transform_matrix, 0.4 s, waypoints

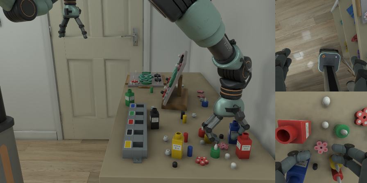R 251 -609 28, 1 0 -100, -48 88 0, 40, tips 0 -29 130, 12 28 131, -12 28 131. L 579 187 287, 0 0 -100, 0 -100 0, 126, tips 0 75 145, 12 -74 147, -12 -74 147. Base. Camera -453 -617 420, 87 37 -33, 39 -92 0
right matrix: -0.877 -0.480 0.005 0.251 -0.480 0.877 0.003 -0.609 -0.006 0.000 -1.000 0.028; gripper: 0.040; thumb: 0.000 -0.029 0.130; index: 0.012 0.028 0.131; middle: -0.012 0.028 0.131
left matrix: 1.000 0.000 -0.002 0.579 0.000 -1.000 0.002 0.187 -0.002 -0.002 -1.000 0.287; gripper: 0.126; thumb: 0.000 0.075 0.145; index: 0.012 -0.074 0.147; middle: -0.012 -0.074 0.147
base: 0.000 0.000 0.000

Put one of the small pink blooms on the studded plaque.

right matrix: -0.878 -0.479 0.006 0.250 -0.479 0.878 0.001 -0.608 -0.006 -0.002 -1.000 0.003
left matrix: 1.000 0.000 -0.001 0.578 0.000 -1.000 0.002 0.187 -0.001 -0.002 -1.000 0.287
